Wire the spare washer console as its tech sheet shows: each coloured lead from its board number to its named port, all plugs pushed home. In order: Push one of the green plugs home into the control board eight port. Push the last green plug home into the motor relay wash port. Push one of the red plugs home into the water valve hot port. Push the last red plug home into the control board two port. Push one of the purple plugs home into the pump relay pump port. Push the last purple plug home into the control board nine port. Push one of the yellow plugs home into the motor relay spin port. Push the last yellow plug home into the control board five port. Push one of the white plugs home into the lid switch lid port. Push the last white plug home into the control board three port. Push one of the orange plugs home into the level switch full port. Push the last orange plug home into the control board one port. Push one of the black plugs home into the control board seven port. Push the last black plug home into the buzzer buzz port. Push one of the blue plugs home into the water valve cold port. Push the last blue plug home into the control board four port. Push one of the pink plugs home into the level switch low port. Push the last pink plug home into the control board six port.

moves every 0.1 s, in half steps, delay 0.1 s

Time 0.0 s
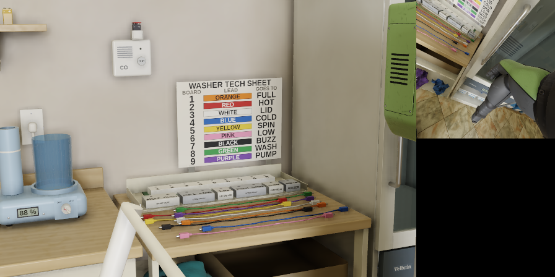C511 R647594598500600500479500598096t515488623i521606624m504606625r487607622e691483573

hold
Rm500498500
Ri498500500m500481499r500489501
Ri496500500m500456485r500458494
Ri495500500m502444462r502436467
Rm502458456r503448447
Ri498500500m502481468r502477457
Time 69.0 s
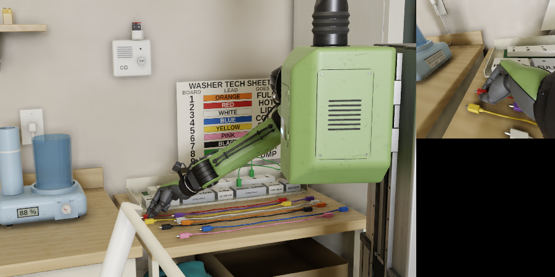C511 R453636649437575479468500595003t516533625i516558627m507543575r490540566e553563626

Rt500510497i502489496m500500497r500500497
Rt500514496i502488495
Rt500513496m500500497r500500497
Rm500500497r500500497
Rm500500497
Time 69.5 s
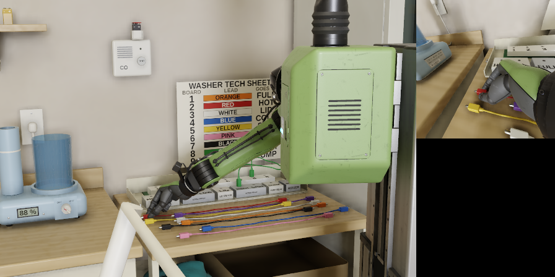C511 R453636649437575478468500595001t516533624i516556626m507544570r490540561e553563626

Rm500500497r500500497
hold
Rm500500497r500501497
R500500502
R500494502502500498500
R501478504505500495500t499510497i501490497m500500497r500501498
R499464504509500491500t500507498i501493498
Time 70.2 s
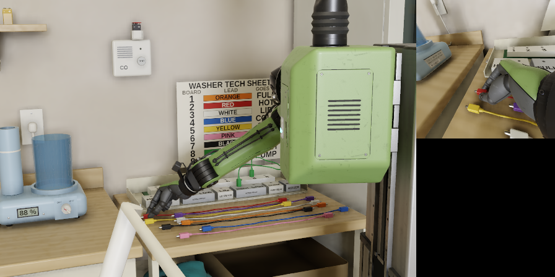C511 R453634650438576479468500595001t516533624i516557626m507544566r490541557e553560627

R488448502516496490500t500506498i501494498m500501499r500501500
R475442505520492491500t501506499m500500501r500500502
R457442516521482497500m500500502
R448446527522474503500r500500502
R447446535525472508500
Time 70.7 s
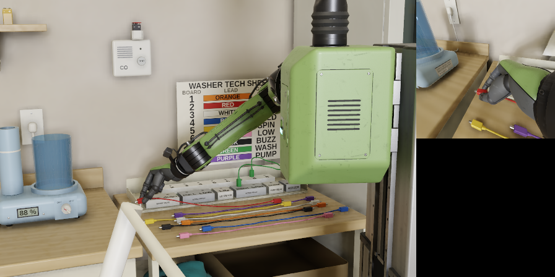C511 R446621653444581486457486589002t516533625i516557626m507544566r490542558e545546631

R453450536529476508500t501507498m500500501r500500501
R455456532533484507500
R458462528538490505500t501508498i501492498
R461472521538496499500t500509497i501491497m500500499r500500499
R465478517539500493500t501510497i502489497m500501498r500501498
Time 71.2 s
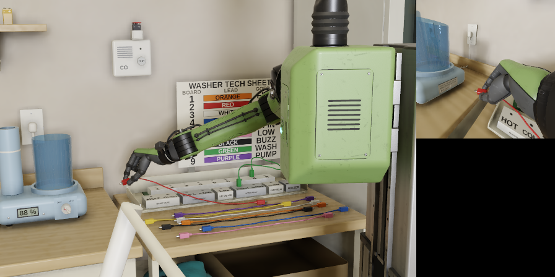C511 R435610662442581503447459574002t516533625i516557626m507544566r490542559e544557628

R470484512538502489500t501511497i502488496m500500497
R476488511537504483500t501510497i502490496m500501498r500501498
R483494508533504478500t501506498i501493498r500500499
R489496507532502476500i501494498m500500501r500499501
R497498508528502474500m500499502
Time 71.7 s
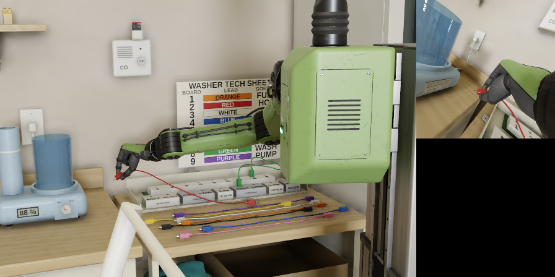C511 R430608665455584530441447561003t516533624i516557626m507545564r490543557e538569623

R503498510526504471500r500499502
R509500509527504469500m500500502
R513502510525502467500
R517504510523502467500
R518504513521502467500
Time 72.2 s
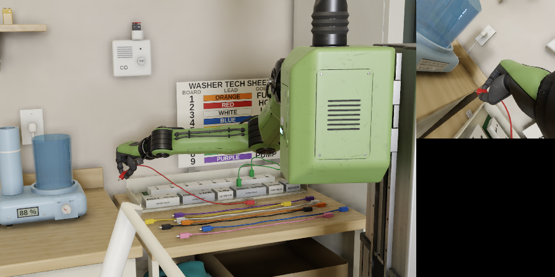C511 R433608669480585549428453551002t516533624i516557626m507544566r490542559e534573621

R522506513519502464500
R525506512517502464500
R525506512515502464500
R524506514513502463500
R526510514512502461500
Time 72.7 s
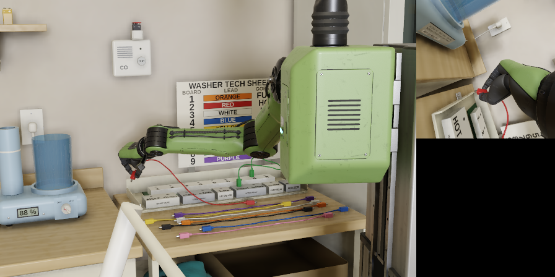C511 R440610673507579561416471546002t516533624i516557626m507545567r490542559e531575619

R529512512510500461500
R531516512510498461500
R531522510507494463500
R525532508504492470500
R518538505503490480500
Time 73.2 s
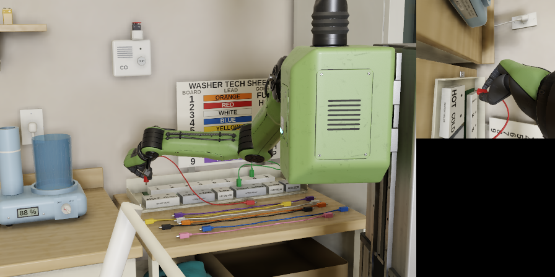C511 R448615676529568567409496542002t516533624i516557626m507545567r490542559e528577617

R510526503
R504510501
R500500500500500500500
hold
hold
hold
